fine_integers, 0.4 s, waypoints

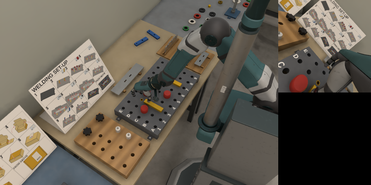R 70 529 931, 3 2 -100, 1 100 2, 48, tips 15 4 124, 15 90 126, 6 44 74. Base. Camera -662 197 2050, 54 25 -80, 43 -90 0
7049,52883,93112,207,31164,244,4754,1513,419,12414,1482,8977,12554,642,4368,7381,0,0,0

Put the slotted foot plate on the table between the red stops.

18807,65052,91273,1386,30438,19,4887,1526,290,12406,1489,9063,12545,643,4377,7363,15,0,3
